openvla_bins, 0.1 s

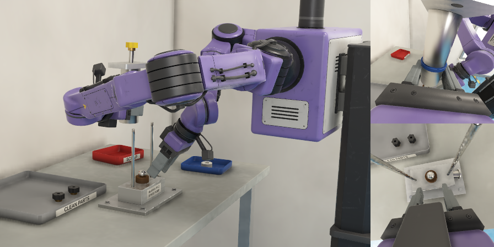R -71 120 1630, -54 75 39, 41 -16 90, 51. L -141 -37 1548, 40 1 91, 91 11 -40, 50. Base. Camera 1348, 3 -98 -19

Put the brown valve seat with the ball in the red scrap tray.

121 131 132 128 128 128 137 128 128 128 128 128 128 108 128 128 128
